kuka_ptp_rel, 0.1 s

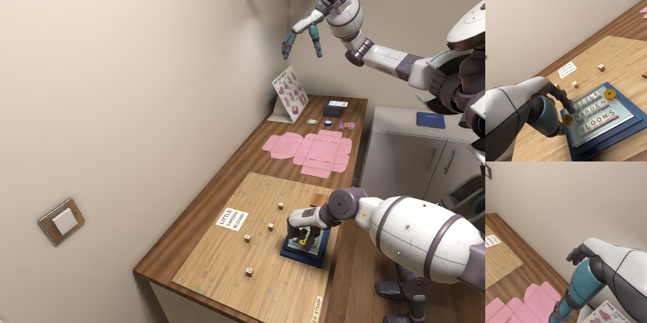R joints 115 60 -47 115 -101 107 -134, 620 -311 1375, 0 0 -100, 100 0 0, 119, tips 21 -14 152, 30 130 154, 6 130 155. L joints 99 80 -91 126 54 -49 43, 603 336 938, 0 0 -100, -97 26 0, 2, tips 5 -42 153, 40 -74 155, 9 -55 88. Torso joints 474. Base. Camera 642 915 1644, 19 -81 -56, -98 -18 -8

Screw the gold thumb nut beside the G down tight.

L: PTP_REL {A1 -0.01, A2 -0.03, A3 0.00, A4 -0.05, A5 0.02, A6 0.01, A7 -0.02}
L: GRIP(14.4)
L: SET_thumb({thumb_x 6.3, thumb_y 1.5, thumb_z 0.0})
L: SET_index({index_x -5.5, index_y -1.2, index_z 0.0})
